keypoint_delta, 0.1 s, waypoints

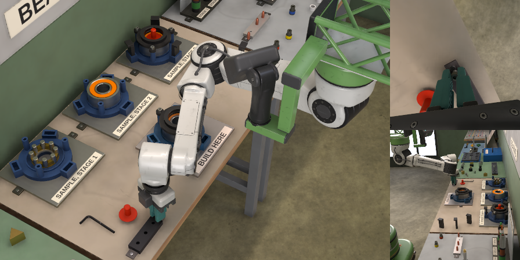R -92 1342 945, 0 100 0, 66 0 -75, 12. Base. Camera 1364, 0 73 68, 100 0 0

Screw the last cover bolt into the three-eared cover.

R501488499502500499495500505 B500500500
